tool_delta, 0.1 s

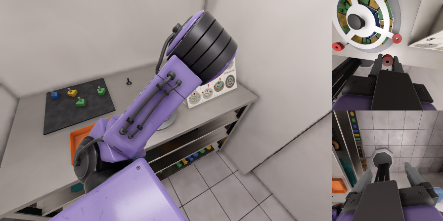R 371 244 -5, 0 100 0, 62 0 -79, 94. L 53 471 526, -1 100 1, 90 1 43, 30. Base. Head 52 48. Camera 628, 0 74 67, 100 0 0

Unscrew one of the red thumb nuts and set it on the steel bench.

R500500500500500500500 L455532524499500555470 B500500500
